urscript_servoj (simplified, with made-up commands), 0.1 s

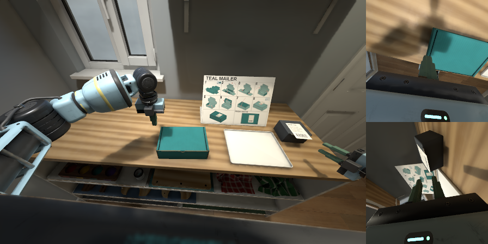R joints -5 61 13 77 139 -39 12, 468 -593 109, 90 34 -25, -27 1 -96, 26. L joints 91 33 -78 88 83 -97 59, 505 177 170, 0 0 -100, 8 -100 0, 0. Torso joints 513. Base. Head 5 43. Camera 99 7 564, 73 6 -68, 9 -100 0
right: servoj([-0.0797, 1.0659, 0.2233, 1.3405, 2.4268, -0.6731, 0.2053])
right: rq_move(196)
left: servoj([1.5832, 0.5722, -1.3626, 1.5376, 1.4497, -1.6961, 1.0249])
left: rq_move(255)
set_torso([0.513])
set_base([0.000, 0.000, 0.0000])
set_head([0.0869, 0.7509])

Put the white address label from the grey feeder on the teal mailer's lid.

right: servoj([0.0666, 1.0360, 0.1221, 1.2290, 2.4034, -0.7025, 0.1734])
left: servoj([1.5827, 0.5744, -1.3623, 1.5420, 1.4501, -1.6962, 1.0272])
left: rq_move(254)
set_base([0.000, 0.000, 0.0001])
